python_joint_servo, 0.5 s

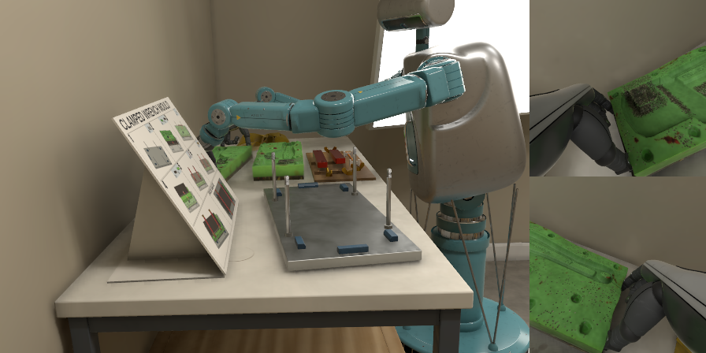R joints 74 5 -24 58 25 -72 30, 751 -119 831, 1 32 -95, 100 -9 -2, 54, tips 4 0 123, 11 93 125, 6 44 74. L joints 91 33 -69 50 78 -52 22, 758 270 830, 1 -33 -94, -100 -5 1, 52, tips 5 -1 123, 12 -93 125, 6 -44 74. Torso joints 167. Base. Camera 329 1505 1136, 19 -95 -24, -98 -18 -5
right.servo_j([1.299, 0.095, -0.414, 1.009, 0.435, -1.262, 0.521])
right.gripper.move(0.054)
right.move_thumb(0.004, 0.000, 0.123)
right.move_index(0.011, 0.093, 0.125)
right.move_middle(0.006, 0.044, 0.074)
left.servo_j([1.586, 0.580, -1.196, 0.868, 1.361, -0.912, 0.378])
left.gripper.move(0.052)
left.move_thumb(0.005, -0.001, 0.123)
left.move_index(0.012, -0.093, 0.125)
left.move_middle(0.006, -0.044, 0.074)
torso.move(0.167)
base.move(0.000, 0.000, 0.000)

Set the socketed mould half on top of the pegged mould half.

right.servo_j([1.312, 0.069, -0.421, 1.034, 0.433, -1.283, 0.552])
right.gripper.move(0.050)
right.move_thumb(0.029, 0.004, 0.124)
right.move_index(0.018, 0.093, 0.126)
right.move_middle(0.007, 0.044, 0.074)
left.servo_j([1.612, 0.580, -1.197, 0.925, 1.342, -0.942, 0.445])
left.gripper.move(0.054)
left.move_thumb(0.029, 0.000, 0.124)
left.move_index(0.017, -0.093, 0.126)
